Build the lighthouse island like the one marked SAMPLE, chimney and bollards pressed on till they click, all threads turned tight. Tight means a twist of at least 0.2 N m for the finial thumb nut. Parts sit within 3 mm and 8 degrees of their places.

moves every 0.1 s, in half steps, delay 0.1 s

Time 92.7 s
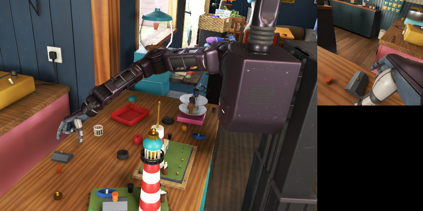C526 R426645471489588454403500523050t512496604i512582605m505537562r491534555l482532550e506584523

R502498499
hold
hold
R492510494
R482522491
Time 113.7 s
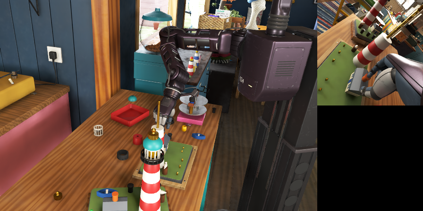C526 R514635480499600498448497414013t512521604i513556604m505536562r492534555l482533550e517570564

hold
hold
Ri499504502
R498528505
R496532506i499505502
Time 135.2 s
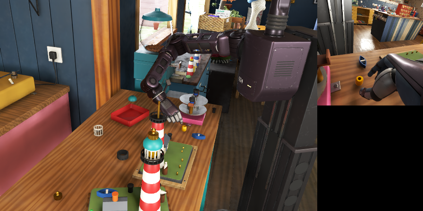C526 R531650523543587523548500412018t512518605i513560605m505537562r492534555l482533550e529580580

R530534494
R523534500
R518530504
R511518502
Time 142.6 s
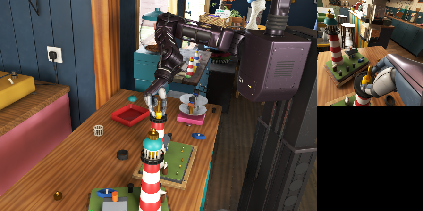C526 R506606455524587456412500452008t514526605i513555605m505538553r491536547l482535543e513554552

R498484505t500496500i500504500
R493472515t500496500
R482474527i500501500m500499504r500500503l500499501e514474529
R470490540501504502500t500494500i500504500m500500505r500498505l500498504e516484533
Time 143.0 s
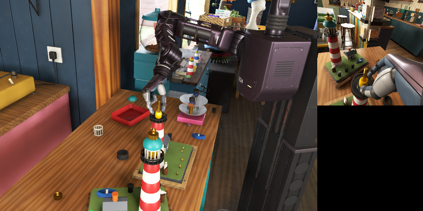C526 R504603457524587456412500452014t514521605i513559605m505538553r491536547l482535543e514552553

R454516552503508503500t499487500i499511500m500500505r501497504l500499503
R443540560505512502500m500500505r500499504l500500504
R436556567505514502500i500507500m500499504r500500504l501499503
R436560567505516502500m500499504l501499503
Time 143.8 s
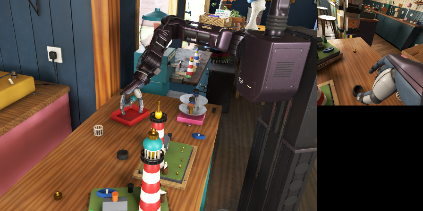C526 R479621483513590458404500470032t512508605i513570606m505536562r491534555l482532550e519559568

R434554567508522504500
R435554569507522502500
R435552569507524502500
R433552568509524501500e499520496
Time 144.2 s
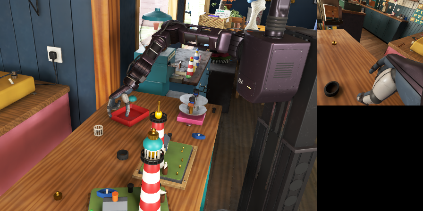C526 R465632497505592460401500486032t512508605i513570606m505536562r491534555l482533550e520565570

R434550567509522501500e494516487
R439548561507520502500
R448542552506518500500
R461530539504514501500
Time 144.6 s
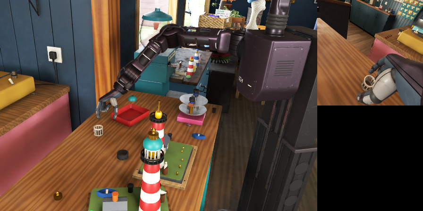C526 R453641509500593464400500498032t512508605i513570606m505536562r491534555l482533550e519568568

R480514522
R496504506
hold
hold
hold
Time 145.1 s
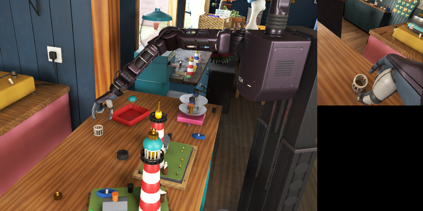C526 R449644513499594465400500503032t512508605i513570606m505536562r491534555l482533550e518570566

R492510494
R484524491
R483534489
R487536486
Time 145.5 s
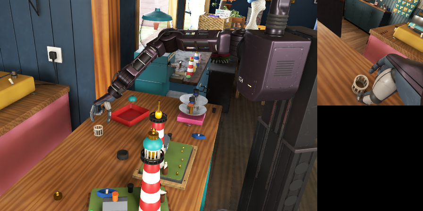C526 R447647512499594465400500502032t512508605i513570606m505536562r491534555l482533550e517572564

R493534486
R498530488
R502518493
hold
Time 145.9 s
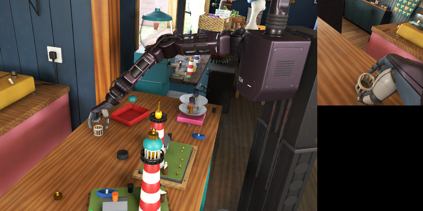C526 R445654510499594465400500502032t512508605i513570606m505536562r491534555l482533550e516577559

hold
Rt500505500i500496500
hold
Ri500496500
Rt500504500i500495500
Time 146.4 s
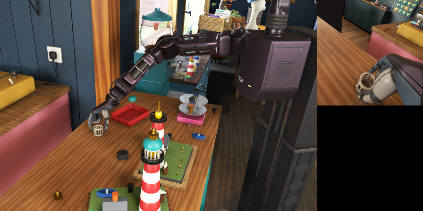C526 R445654510499594465400500503028t513511605i513567606m505536562r491534555l482533550e515578558

Rt500504500i500495500
Rt500504500i500495500
Rt500504500i500494500
Rt500505499i500494499
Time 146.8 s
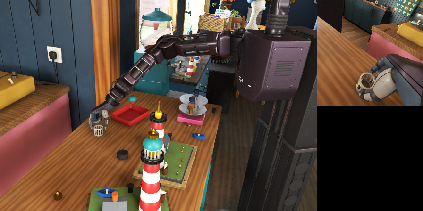C526 R445654510499594465400500503022t513515605i513562606m505536562r491534555l482533550e516578558

Rt501511498i501489498m500500498r500500498l500500498
Rt501516497i502485496m500500497l501500498
R503496497r500500498
R503478497t501517497i502484496m500500497r500500498l501501498
R506458494t501517496m500500497r500500498e497468510
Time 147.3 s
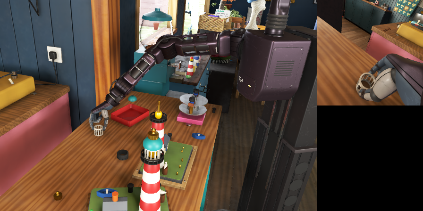C526 R445654509499594465400500502020t512516605i513560605m505536560r492534553l483533548e516577559

R519436476500498500500r500500498l500500498
R534422458501496502500m500500497r500500498l500500498
R547420446501494502500
R553422439501492502500t502516497m500500497r500500498l500500498
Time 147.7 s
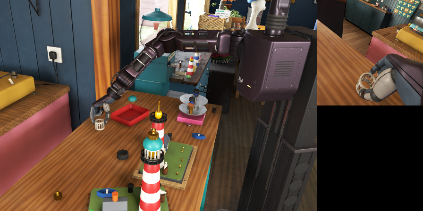C526 R448643505499594465400499501020t512516604i513560605m505536557r492534551l482533546e516571562

R558424435500492500500
R561426437500494500500m500501498r500501498l500501498e499458498
R562426436500494500500e497454492
R563426438500492500500e499454490
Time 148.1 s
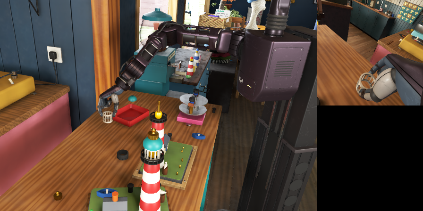C526 R459628493499594465400498497020t513516605i513560605m506537554r492534549l482533544e516563563

R566426439499492498500r500501499l500501499
R566428441501492497500
R565426444499492498500
R567426443500492500500
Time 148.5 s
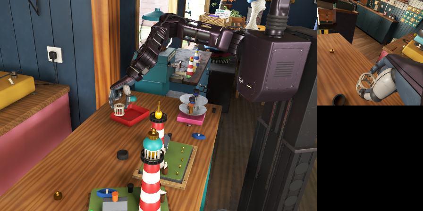C526 R472613482501594466400498492020t513516605i513560605m505537553r492536548l482535543e516554561

R568426445500492500500e500448470
R570428444501492497500
R571428443501492497500
R573430443499492498500
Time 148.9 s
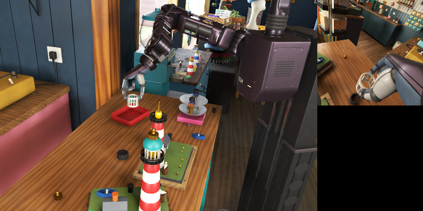C526 R487597470504594466401499486020t513516605i513560605m505537553r492536548l482535542e516542553

R573436443499490498500
R573446443499490498500
R563464451500490500500e506464456
R549482460500490500500
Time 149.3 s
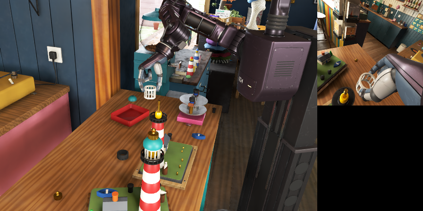C526 R500586460506594466402500481020t513516605i513560605m505537553r492536548l482535542e517536547

R530494477
hold
hold
R501500497
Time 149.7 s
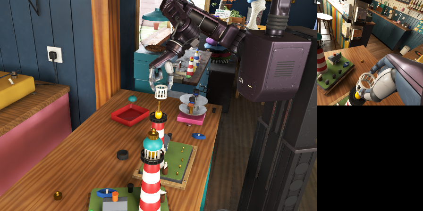C526 R506584455508594466403500477020t513516605i513560605m505537553r492536548l482535542e517532542

hold
R501502496
R496506495
R496512495
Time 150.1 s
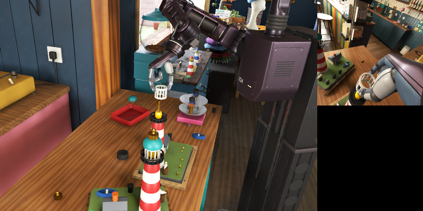C526 R506584455508594466403500477020t513516605i513560605m505537553r492536548l482535542e517533542

R499514496
R501514497
R502514499
R502522499
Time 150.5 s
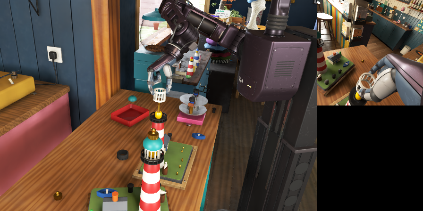C526 R505586454508594466403500477020t513516605i513560605m505537553r492536548l482535542e516534541

R502538499
R501552497
R501564497e488532489
R501560497e490530489
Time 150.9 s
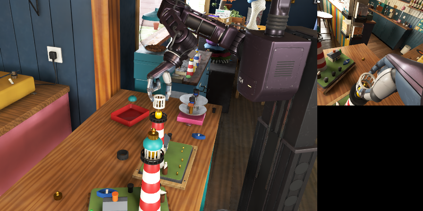C526 R505595454508594466403500477020t513516605i513560605m505537553r492536548l482535542e514540540

R504542499e492524494
R504522499
R504508499
hold
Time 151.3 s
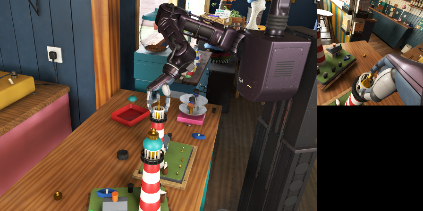C526 R505602454508594466403500477020t513516605i513560605m505537553r492536548l482535542e513544539

hold
hold
Rt501509499i500492499
Rt499500500i500499500
Rt500498500i500502500
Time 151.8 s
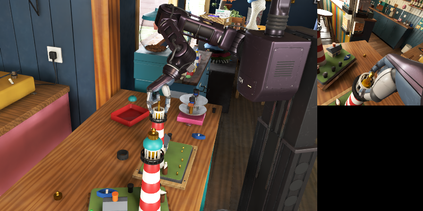C526 R505603454508594466403500477021t513516605i513561606m505537553r492536548l482535542e513544539

Rt500496500i501504500
Rt500493500i500508500m500499502r500500501l500500501
R502498499t500495500m500500505r500499504l500498504
R499484504t500498500i499504500m500499506r500499503l500499503
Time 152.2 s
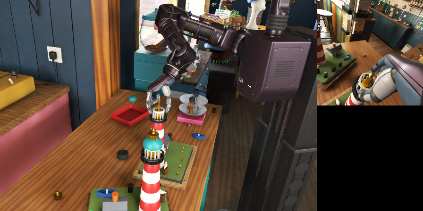C526 R505603454508594466403500477027t512511605i513565606m505537553r492536548l482535543e513544539

R499470515502500499500m500500505r500497503l501499505
R496474537502502499500m500500504r500498503
R492490562503504501500t500495500i500505500m500500503l500499503
R485512586503506501500r500500502
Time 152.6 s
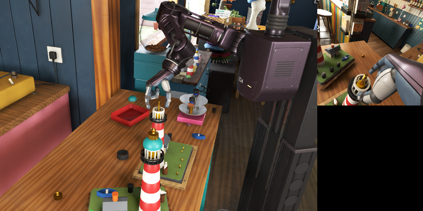C526 R505599458508594467403500477031t512509605i512569606m505537560r492533552l482533548e514541543

R484528599502508499500l500500501e523518591
R482538608502510499500m500500501r500500501
R484540605503510501500r500501501
R485542605503512501500l500500501
